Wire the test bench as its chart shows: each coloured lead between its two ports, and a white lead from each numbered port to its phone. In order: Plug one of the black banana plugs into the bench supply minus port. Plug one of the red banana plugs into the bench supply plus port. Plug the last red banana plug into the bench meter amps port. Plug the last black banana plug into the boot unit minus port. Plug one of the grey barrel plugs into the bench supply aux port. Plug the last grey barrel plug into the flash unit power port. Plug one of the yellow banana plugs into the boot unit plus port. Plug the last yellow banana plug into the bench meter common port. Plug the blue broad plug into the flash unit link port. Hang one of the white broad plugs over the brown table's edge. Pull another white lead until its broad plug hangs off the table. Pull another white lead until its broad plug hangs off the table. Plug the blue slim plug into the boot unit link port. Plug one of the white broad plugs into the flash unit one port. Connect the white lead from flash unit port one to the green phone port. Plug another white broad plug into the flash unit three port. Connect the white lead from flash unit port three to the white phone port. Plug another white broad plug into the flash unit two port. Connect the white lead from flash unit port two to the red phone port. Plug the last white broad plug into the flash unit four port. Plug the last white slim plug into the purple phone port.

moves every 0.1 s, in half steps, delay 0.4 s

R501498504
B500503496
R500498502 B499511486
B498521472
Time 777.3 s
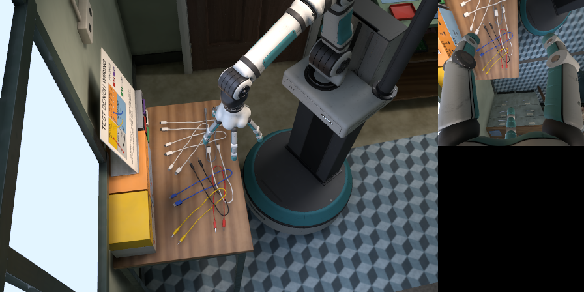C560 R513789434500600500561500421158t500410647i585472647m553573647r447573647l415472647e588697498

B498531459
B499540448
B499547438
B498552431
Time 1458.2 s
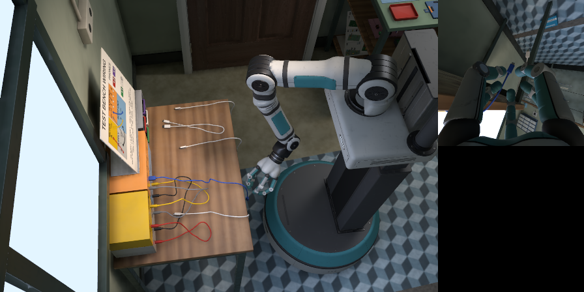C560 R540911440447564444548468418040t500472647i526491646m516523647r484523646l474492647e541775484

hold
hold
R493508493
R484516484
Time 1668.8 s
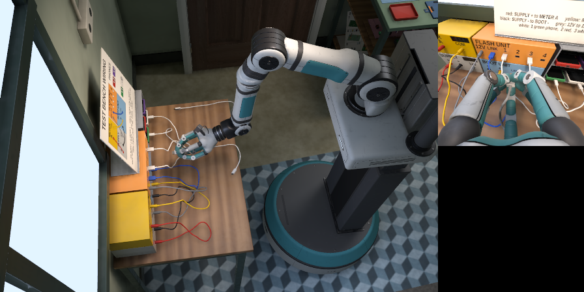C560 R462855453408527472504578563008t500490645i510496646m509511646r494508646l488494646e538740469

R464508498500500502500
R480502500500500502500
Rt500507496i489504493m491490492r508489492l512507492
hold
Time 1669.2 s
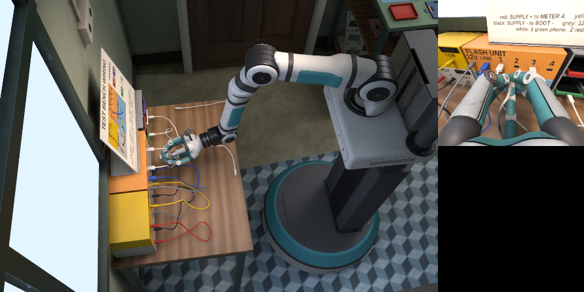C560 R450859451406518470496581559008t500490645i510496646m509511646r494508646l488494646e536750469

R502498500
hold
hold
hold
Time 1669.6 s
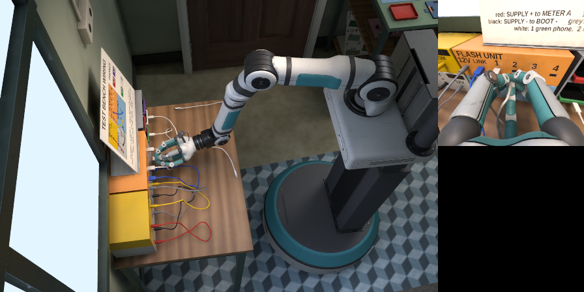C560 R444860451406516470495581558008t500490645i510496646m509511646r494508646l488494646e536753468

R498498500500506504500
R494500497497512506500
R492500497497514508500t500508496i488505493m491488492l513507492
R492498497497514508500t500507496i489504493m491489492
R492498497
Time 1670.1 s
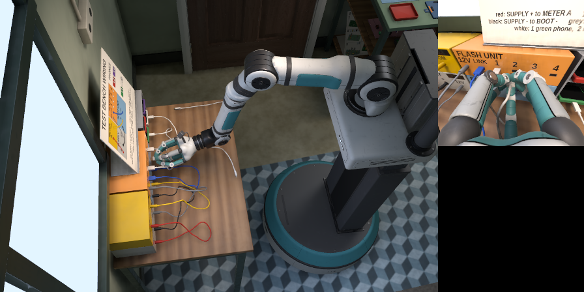C560 R444860451405516472496581558008t500489646i510496646m509511646r494509646l488494646e536754467

R492498499
R492498501
R492498501
R492496501t500509495i487505492m490488491r509488491l514507491
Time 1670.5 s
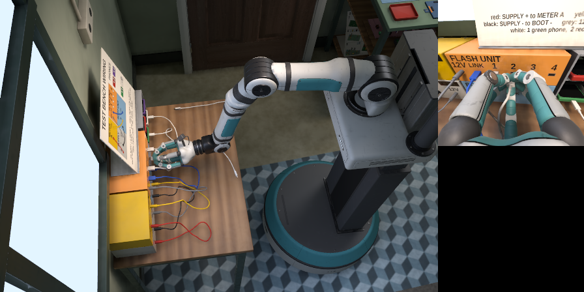C560 R443860450403511479497582557008t500489646i511496646m509511646r494509646l488494646e536756464

R490496499t500510494i485506491m489486490r510486490l516508490
R490494499t500511493i484506489m488485488r511485488l517508488
hold
Rm488485489l517508489
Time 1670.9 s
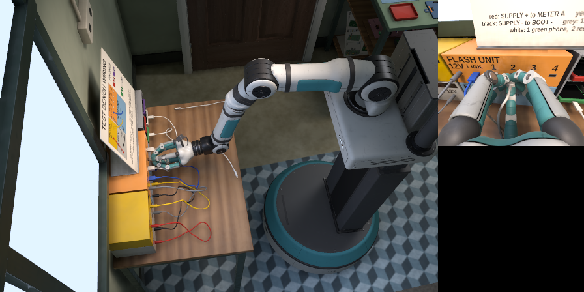C560 R441861450403511480498582557008t500489646i510496646m509511646r494509646l488494646e536757463

hold
hold
R496494500
R500494500502500502500
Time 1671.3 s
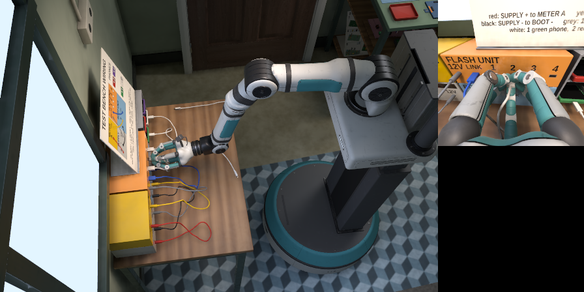C560 R441861450403512480498582557008t500490645i510496645m509511646r494509646l489494646e536757463

R500496500516500504500
R500496500530500504500
R498494500538500505500
R498496500540500505500
R498496498538498505500
R498496500538498505500
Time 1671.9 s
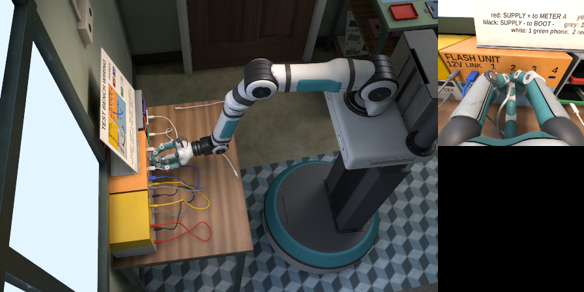C560 R441861450402512482497575566008t500490645i510496645m509511646r494509646l489494646e536757462

R498496500540500505500
R498496500540500505500
R498496500540500505500
R496496500534500504500
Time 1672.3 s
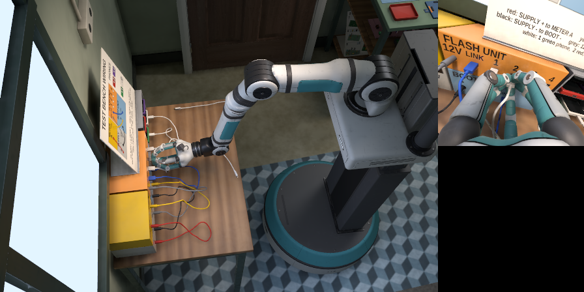C560 R441861450402514484495557582008t500490645i510497645m508512646r493508646l489493646e536756461

R496496500514500502500
R494496499492500501500
R492496501482500500500
R490496501482498500500
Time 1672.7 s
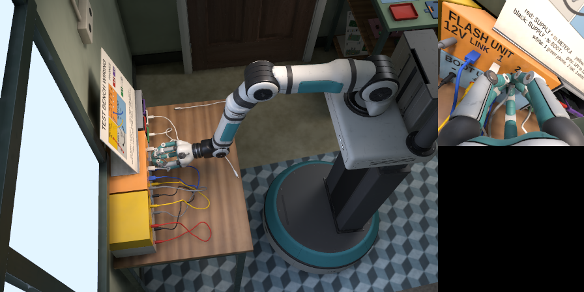C560 R442861450402514488493531595008t500490645i510497645m507512646r493508646l489493646e536755459

R486494500488498501500
R482494500
R482494498
hold
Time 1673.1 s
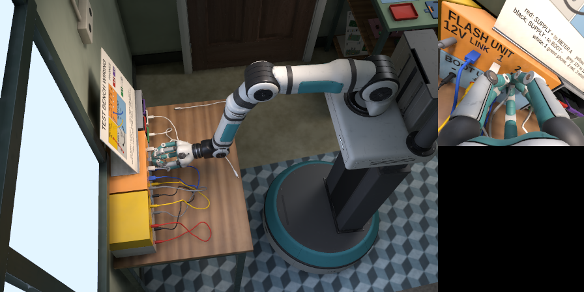C560 R441861450402514487494537593008t500490645i509497645m508512646r493508646l489493646e536756459

hold
R482492498
hold
hold
R482492498
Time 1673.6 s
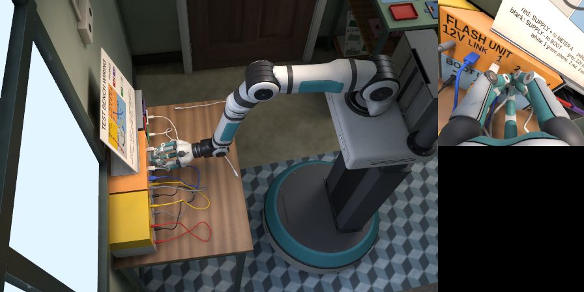C560 R441861450402514487493539592008t500490645i509497645m508512646r493509646l489494646e536756460

hold
hold
R482492496
R483494494
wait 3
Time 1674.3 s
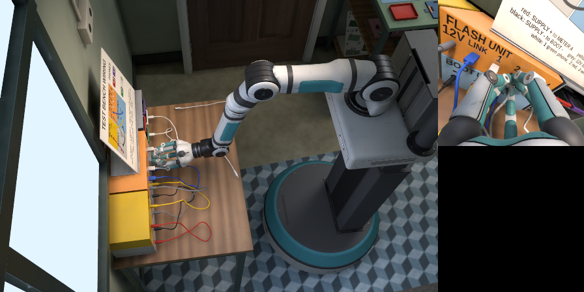C560 R441861450402514487494539592008t500490645i509497645m508512646r493509646l489494646e536756459

R482496498
hold
R482496498
R482496498
hold
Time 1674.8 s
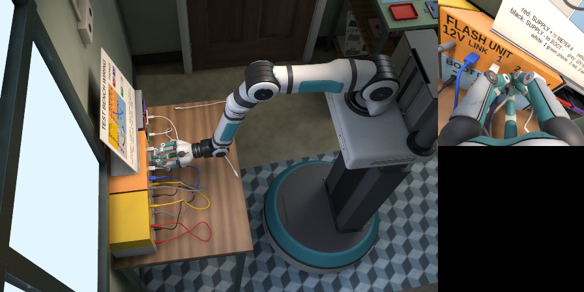C560 R441861450402514487494539592008t500491645i509497645m508512646r493509646l489494646e536756459

hold
R482494498
R482492500
hold
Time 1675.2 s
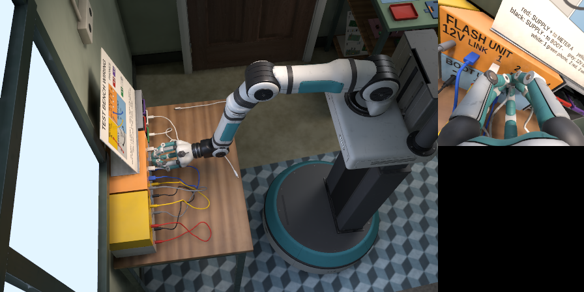C560 R441861450402514487493539592008t500491645i509497645m508512646r493509646l489494646e536756459

hold
hold
hold
R482494496
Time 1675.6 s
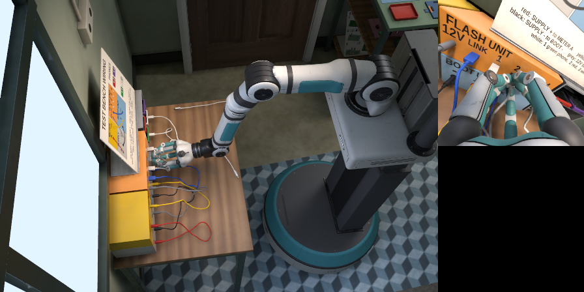C560 R441861450402514487493539592008t500491645i509497645m507512646r492509646l489494646e536756460

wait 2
R492494499
R500494500
R502494500
hold
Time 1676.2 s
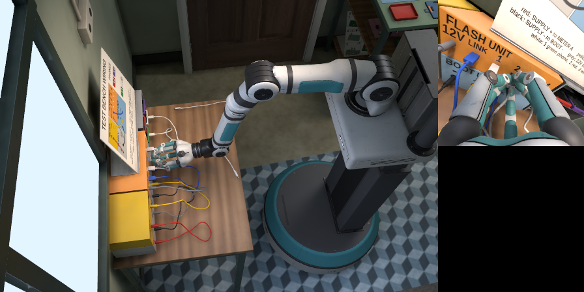C560 R441861450402514487493539592008t500491645i509497645m507512646r492509646l489494646e536756460

hold
hold
hold
R500496500504498500500
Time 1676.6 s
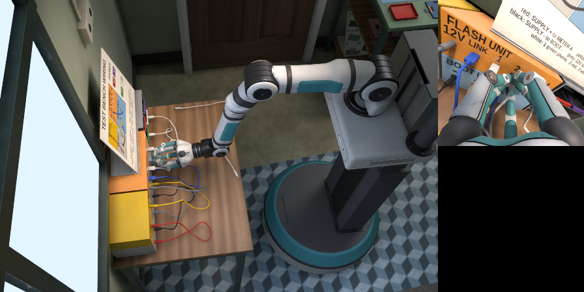C560 R442861450402514487493539592008t500490645i509497645m508512646r493509646l489494646e536755460

R500496500510496501500
R500496502512494503500
R498494502510494503500
R496496501506496501500
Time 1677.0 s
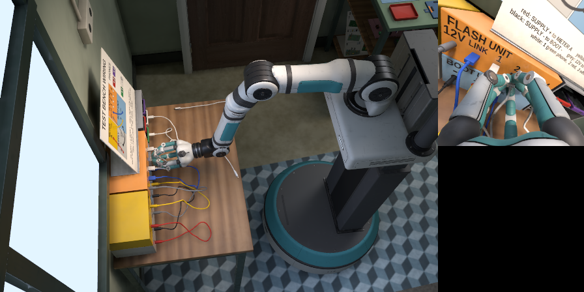C560 R442861450402514487493539592008t500490645i509497645m508512646r493509646l489494646e536755460

R494496499
R490496499
R488496499
hold
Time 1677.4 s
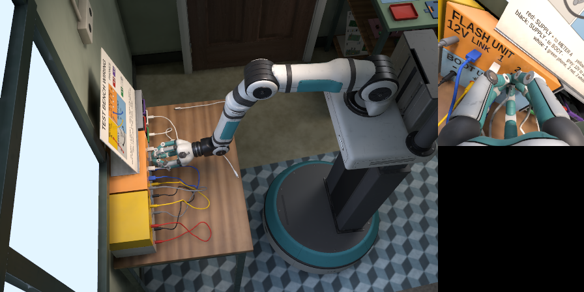C560 R442861450402514484490532594008t500490645i509497645m508512646r493509646l489494646e536755461

R488494499
hold
hold
R488496499488500501500
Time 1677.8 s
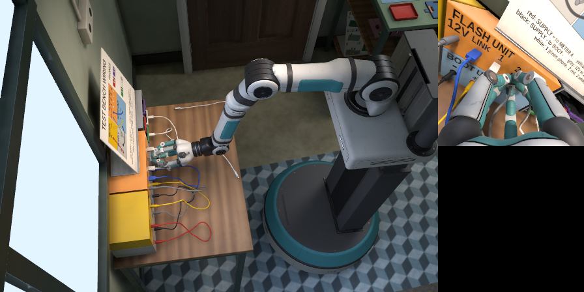C560 R441861450402515484489531594008t500490645i509497645m508512646r493509646l489494646e536755461

R488494499482500500500
R486494498496500501500
R486494498516500504500
R486494498526500505500
R484496498524500505500
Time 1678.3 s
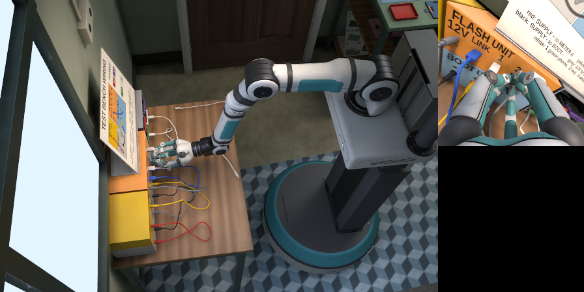C560 R441861450402515484490535593008t500490645i509497645m508512646r493509646l489494646e536755461

R482494498504500502500
R480494498486500500500
R480494498486500500500
hold
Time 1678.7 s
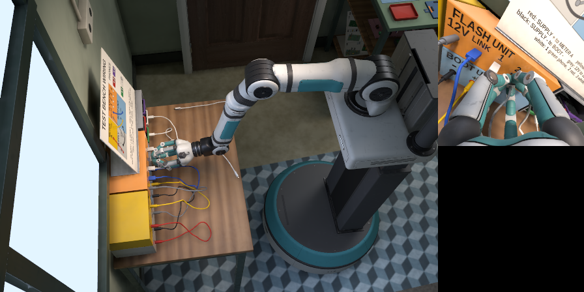C560 R441861450402515485489526596008t500490645i509497645m508512646r493509646l489494646e536755460

hold
R480494498488500501500
R480494498480500500500
R480494498494500501500
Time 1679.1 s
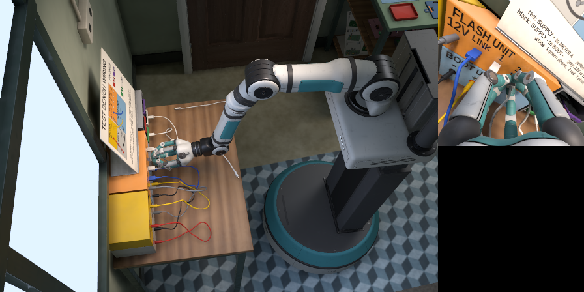C560 R441861450402515485490530595008t500490645i509497645m508512646r493509646l489494646e536756461

R478494497516500504500
R478494497526498505500
R478494497524498505500
R476494497504500502500
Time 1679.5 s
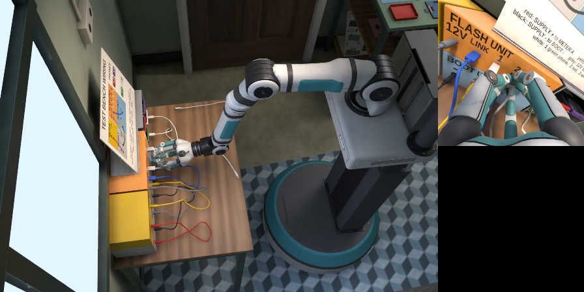C560 R441861450402514483490538592008t500491645i509497645m508512646r493509646l489494646e536756461

R474494497486500500500
R474494497486500500500
hold
hold
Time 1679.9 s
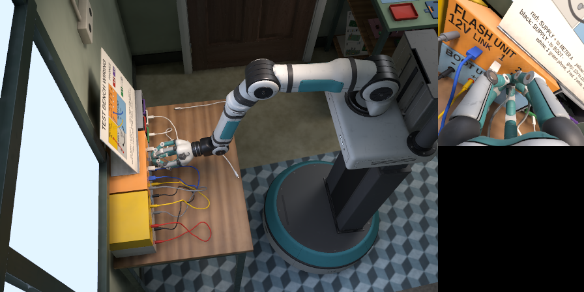C560 R441861450402515485489524596008t500491645i509497645m508512646r493509646l489494646e536756461

R484494498
R496494500
R502494500
R508496501498500500500
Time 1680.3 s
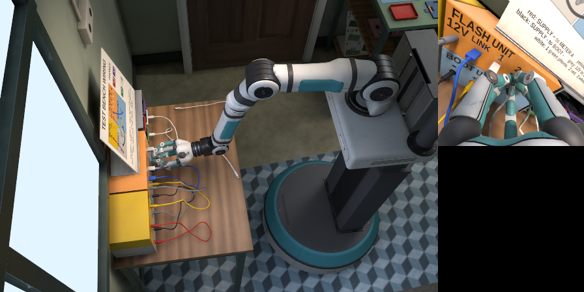C560 R441861450402515484489531594008t500491644i509497645m508512646r493509646l489494646e536756461

R508496501486500496500
R510496501475500493500t500508496i487504493m491486491r510487491l515508491
R508496503469502492500t500506497i490503495m492489493r509489493l512507493
R505496505467502492500i490503494
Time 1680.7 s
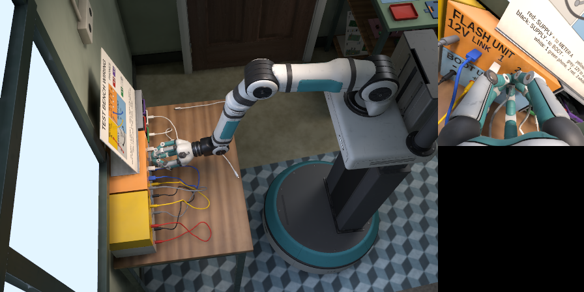C560 R441861450402514484489531594008t500490645i509497645m508512646r493509646l489494646e535755461

R503498504469500490500t500507496r509489492
R504498502469500490500m492488492
R506496501469500490500
R506496503469502490500
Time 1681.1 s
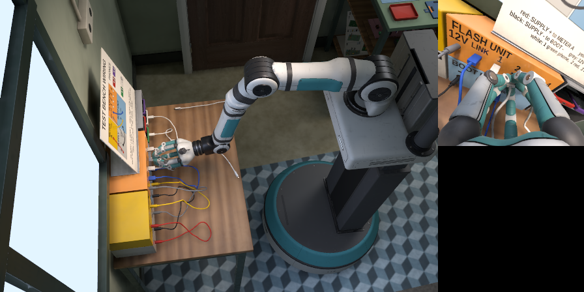C560 R443860450403516482492549587008t500490645i510497646m508512647r493509647l488494647e536753462

R504496502469502490500
R504498502471500492500
R504498502480500496500
hold
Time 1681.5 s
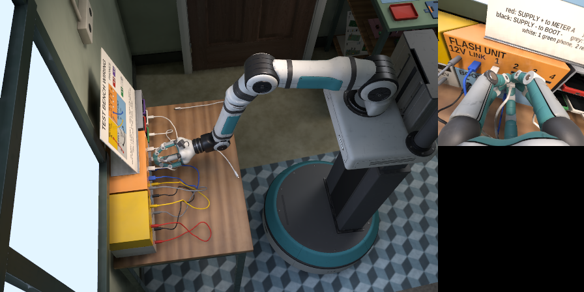C560 R443860450404519478497568573008t500490645i510497646m509512647r493509647l488494647e536751464

hold
hold
hold
hold
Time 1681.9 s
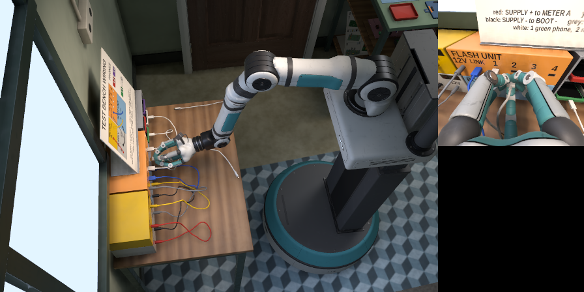C560 R444860451405520475501580560008t500490645i510497646m509512647r493509647l488494647e536751465

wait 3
R498498500497504506500
R496500500495508511500
R494502499495508511500
R494502501497508512500
R494498501497506508500
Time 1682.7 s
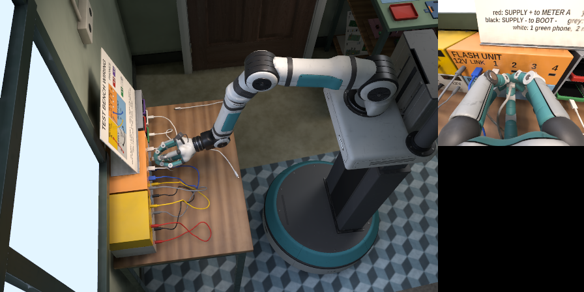C560 R444860451405520476501580560008t500490645i510497646m509512647r493509647l488494647e536751465

R494500499
R494496499
R492496501t500508496i488504493m491488492r509488491l513507492
R490496501t500509495i487504491m490486490r510487490l515508490
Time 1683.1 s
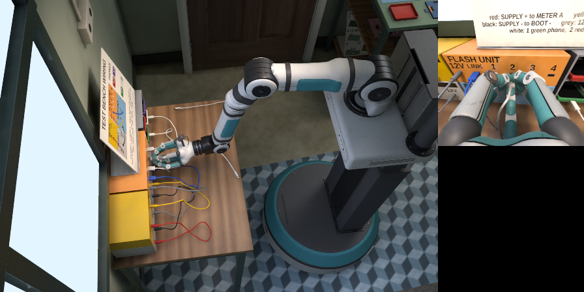C560 R442861450403511481498582557008t500490645i510497646m509512647r493509647l488494647e536756463

R490496501t500510494i485505490m489485489r511485488l517508489
R490496501t500511493i484505489m488484488l518509488
Rr512485488
R494496501500500502500
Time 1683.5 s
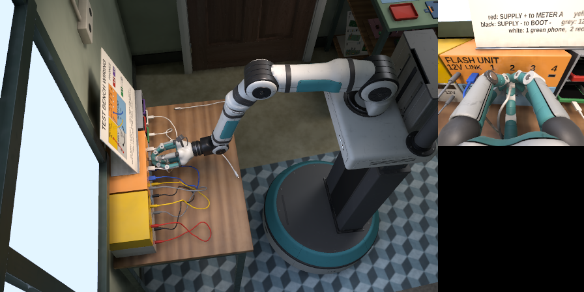C560 R441861450402511481498582557008t500490645i510497646m509512647r493509647l488494647e536757462

hold
hold
R490496499
R488496501
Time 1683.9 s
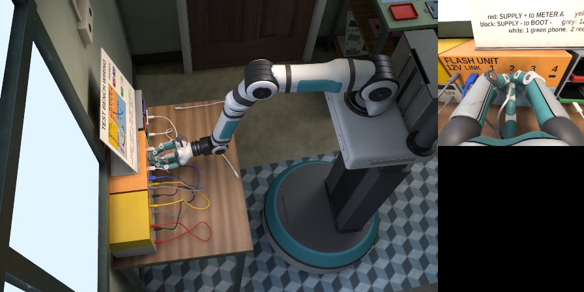C560 R441861450402511481498582557008t500490645i509497645m509511647r493509646l489494646e536758462

R484496500
R482496500
hold
hold
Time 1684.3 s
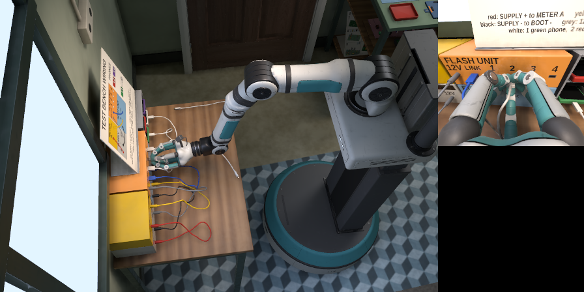C560 R440861450402510481498582557008t500490645i509497645m509511646r493509646l489494646e536758462

R482496500
R480494500
R480494500
hold
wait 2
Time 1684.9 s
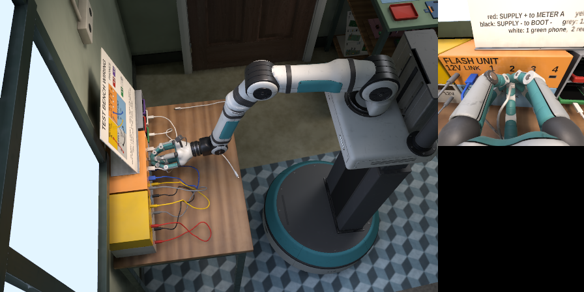C560 R440861450402510481498582557007t500490645i509497645m509511646r493509646l489494646e536759462

R494496501
R502496502t500510494i485505490m489485489l517508489
R504496502t500505496i491503494m492489492r508490492l511506492
Rt500496499i501500498m498498497r501500497l501503497
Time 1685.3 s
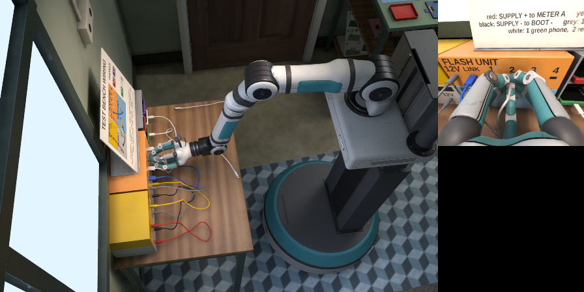C560 R439861450402510481498582557007t500490645i509497645m508512646r493509646l489494646e536759462

Rt500491501i509497501m503504500r495507500l493500500
Rt500490502i510497501m504505500r495508500l492500500
Rt500493502i508498502m504505501r495508501l492500501
R502498500m505504501r497504501l492500501
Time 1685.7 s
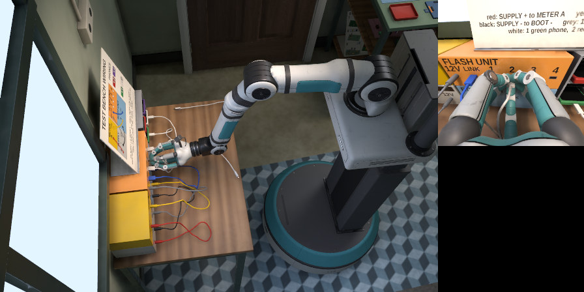C560 R439861450402510481498582557008t500490645i510497645m508512646r493509646l489494646e535758462

Ri501500501r499501501l493500502
R504498502t500499500i501500500m506504501l493499502
R515494506l493498502
R527488511t500498500i502499500m506503501r499501500l492498502
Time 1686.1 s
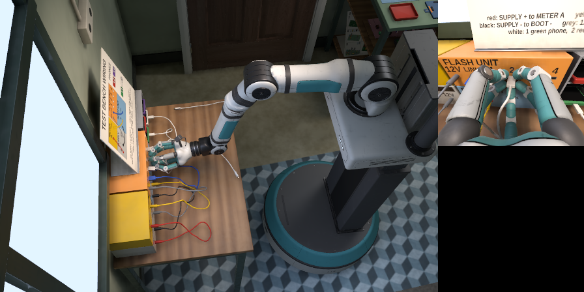C560 R440860450402510481497582557023t500480646i519494646m509515646r488517646l483494645e535758462

R542480517500500498500t500495500i505498500m507505500r497504499l491497501
R552474523501500494500t500492500i508497500m508508500r495507499l489496500
R557466531501500488500t500490500i510497500m510511500r494509500l492496499
R558462535502500482500t500489500i511496500m507510500r493510500l493497499
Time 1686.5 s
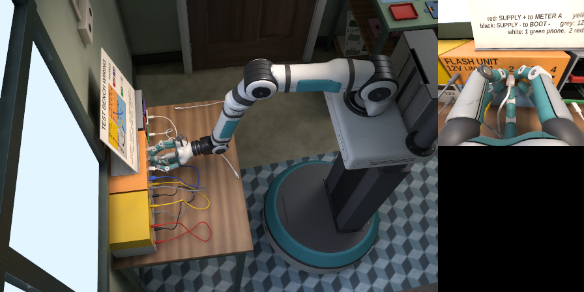C560 R442859451402510481498582557028t500479646i520494646m514519647r488517647l477493647e536756463

R560458538502498480500t500488500i512496501m504507500r493510501l494497500
R560456538503500478500t500491500m501504500r494508500l494498500
R561456532503502478500i506498500
R566458520503502478500l498499500
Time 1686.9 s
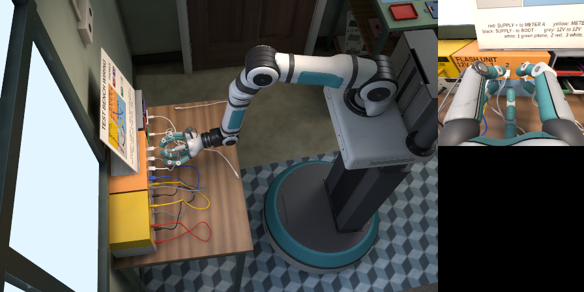C560 R452854456403517481503582558047t500470646i528491646m522528647r483524646l468490647e536747466

R581462496503504478500
R594464469503506478500
R603468450505506478500
R606472443507504479500
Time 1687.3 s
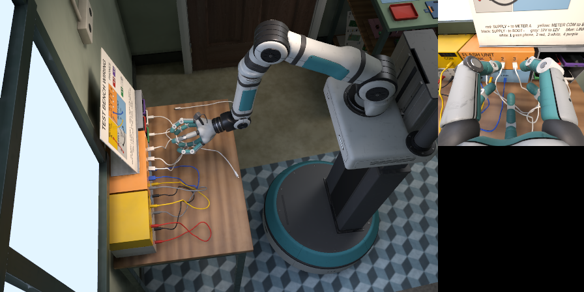C560 R466846463407532482516579559065t500460647i538488647m524533647r476533646l462488647e542727472

R600474444506504481500
R589476451506502485500
R565482464505500489500
R541488479
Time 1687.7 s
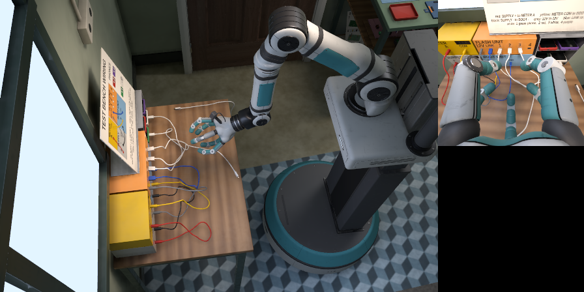C560 R486839457413548487531573561066t500459647i539487646m524533647r476533646l461487647e550710466

R519494492
R506498499500500498500
hold
R502498502
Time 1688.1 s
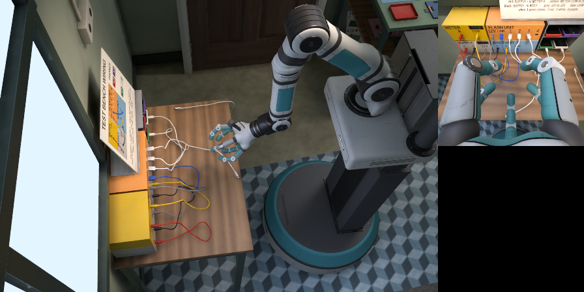C560 R503835447418557490539567563066t500459647i539487646m524533647r476533646l461487647e559698455

hold
hold
Rt500497501i504499501m501502501r499502501l496499501
Rt500486504i516495503m508512504r492511504l484495503
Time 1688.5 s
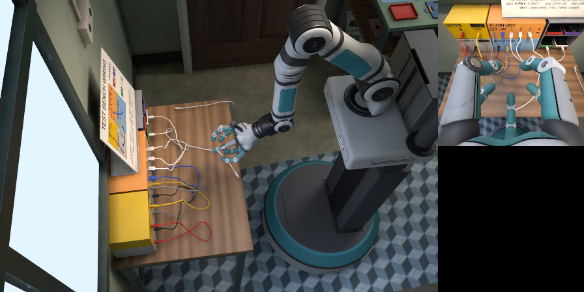C560 R505835447419557491540566564066t500459647i539487646m524533647r476533646l461487647e561697454

Rt500472504i548485499m519526504r481525504l455485500
Rt500459500i562480488m523531501r478531501l442481491
Rt500465497i552483484m521529497r479529497l447483484
Rm513518495r487519495l465489481
Rt500490497i513496491l483495488
Ri509497492r497504498l490497492
